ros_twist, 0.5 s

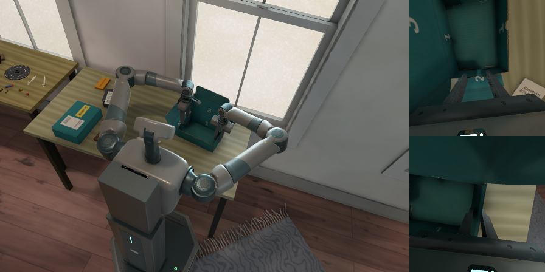R 574 -135 827, 0 3 -100, -5 -100 -3, 22. L 592 107 865, 1 0 -100, -100 3 -1, 58. Base. Camera -504 -365 2178, 61 18 -77, 40 -91 11

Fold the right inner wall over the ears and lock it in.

right_twist: {linear: {x: -0.001, y: -0.001, z: -0.012}, angular: {x: 0.00, y: -0.01, z: 0.00}}
right_gripper: {position: 0.027}
left_twist: {linear: {x: 0.001, y: 0.000, z: 0.000}, angular: {x: 0.00, y: 0.00, z: 0.00}}
left_gripper: {position: 0.059}
cmd_vel: {linear: {x: 0.000, y: -0.001}, angular: {z: -0.003}}
